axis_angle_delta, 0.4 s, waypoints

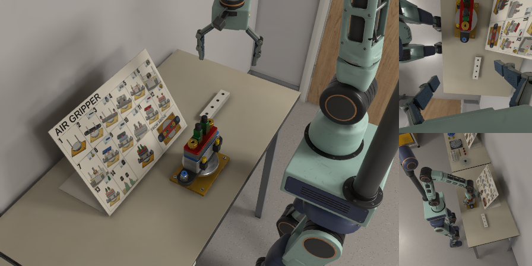R 380 -80 305, 0 0 -100, 94 34 0, 138. Base. Camera -42 844 1054, 34 -61 -72, -87 -50 1

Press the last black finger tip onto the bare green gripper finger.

done
